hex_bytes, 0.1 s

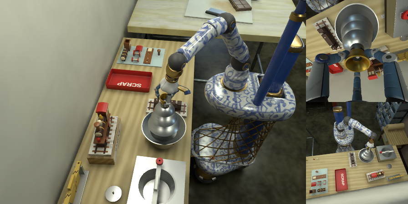R 54 876 810, -16 98 7, -84 -10 -54, 43, tips 0 -29 144, 27 13 145, -26 16 146. Base. Camera 1212, 0 74 67, 100 1 0

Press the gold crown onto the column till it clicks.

804803801800800800B168007E9804800800800800800800800800800
